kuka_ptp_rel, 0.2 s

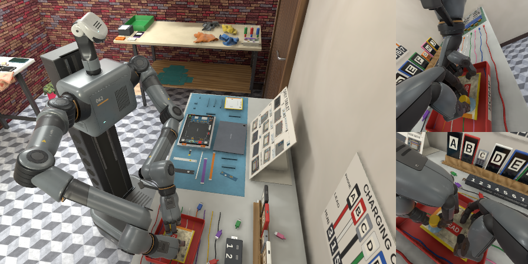R joints 78 70 -100 81 131 -38 -11, 615 -291 27, -30 25 -92, 90 41 -18, 12, tips 17 27 108, 26 66 109, 6 44 74, -13 40 66. L joints 58 -1 -62 68 28 -58 38, 582 -238 46, 4 -5 -100, -76 64 -6, 13, tips 17 -29 123, 25 -59 125, 6 -59 125, -14 -43 56. Torso joints 621. Base. Camera 949 -600 950, -41 64 -65, 85 53 -1

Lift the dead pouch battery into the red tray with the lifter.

R: PTP_REL {A1 -1.12, A2 -0.94, A3 -0.16, A4 0.15, A5 -0.64, A6 1.59, A7 0.36}
R: GRIP(12.1)
L: PTP_REL {A1 0.35, A2 -0.68, A3 0.01, A4 -1.65, A5 1.11, A6 0.11, A7 -0.76}
L: GRIP(0.0)
